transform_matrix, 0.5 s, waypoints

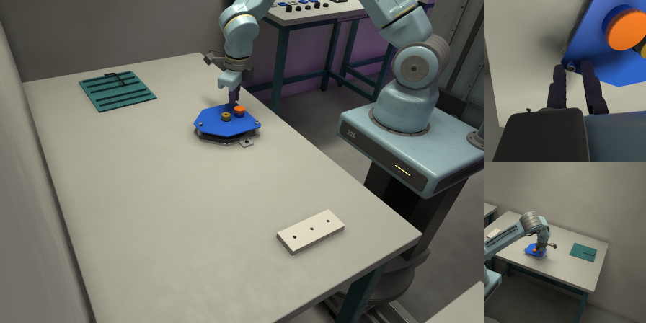R 446 -261 53, 0 1 -100, 80 60 1, 18. Base. Camera 924 502 543, -44 -65 -62, -85 52 6
matrix: -0.597 0.803 0.003 0.446 0.803 0.597 0.008 -0.261 0.004 0.007 -1.000 0.053; gripper: 0.018
base: 0.000 0.000 0.000

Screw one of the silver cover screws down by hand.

matrix: -0.607 0.795 -0.002 0.445 0.795 0.607 0.010 -0.262 0.009 0.004 -1.000 0.050
